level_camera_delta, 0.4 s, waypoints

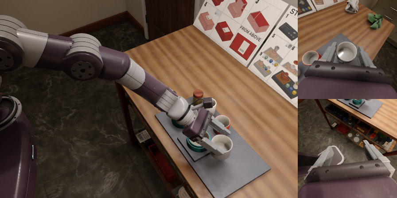R -168 610 51, 28 68 68, 95 -11 -28, 94. L 167 698 413, 75 56 -35, -43 1 -90, 64. Camera 832, -6 76 65, 100 8 0

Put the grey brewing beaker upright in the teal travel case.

R500500500500500500500 L443502570500475501494
